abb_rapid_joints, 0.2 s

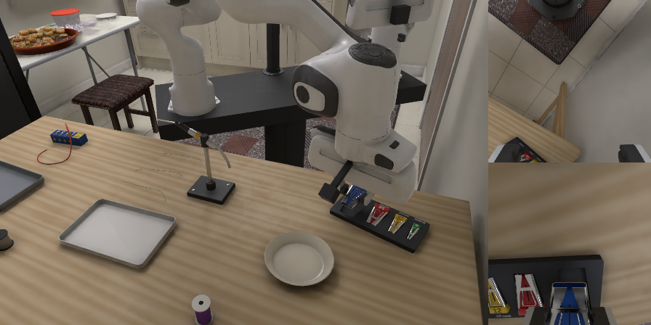R joints 1 52 24 79 -19 54 -94, 745 -113 55, -4 5 -100, -84 -54 0, 34. L joints 28 -10 7 137 2 54 33, 448 94 250, 0 0 -100, 0 100 0, 80. Camera 1223 -423 514, -80 16 -57, 23 97 -5
T_ROB_R: MoveAbsJ [1.5,51.8,23.7,79.3,-18.7,54.0,-94.3], vmax, fine, tool0;
T_ROB_R: g_MoveTo 34.0;
T_ROB_L: MoveAbsJ [27.6,-10.5,6.6,136.8,1.5,53.7,33.2], vmax, fine, tool0;
T_ROB_L: g_MoveTo 80.0;

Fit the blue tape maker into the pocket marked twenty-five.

T_ROB_R: MoveAbsJ [1.5,53.0,24.1,79.1,-19.1,53.6,-96.4], vmax, fine, tool0;
T_ROB_R: g_MoveTo 28.0;
